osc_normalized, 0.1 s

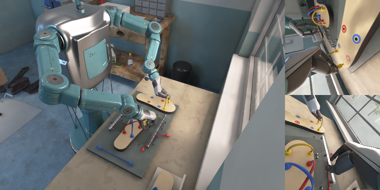R 578 -201 98, 0 0 -100, 71 70 0, 9, tips 15 30 125, 15 64 125, 7 43 74. L 587 76 87, 77 27 -58, -27 96 8, 0, tips 15 -38 126, 16 -53 126, 7 -45 63. Base. Camera 806 -745 817, -33 68 -65, 89 46 3

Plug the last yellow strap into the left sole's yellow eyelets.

[0.000, 0.000, 0.000, 0.000, 0.000, 0.000, 0.82, 0.000, 0.000, 0.000, 0.000, 0.000, 0.000, 0.000, 0.000, 0.000, 0.001, -0.004, -0.004, 0.032, 0.033, 0.000, 1.00, 0.000, 0.000, 0.000, 0.000, 0.000, 0.000, 0.000, 0.000, 0.000, 0.000, 0.000, 0.000]
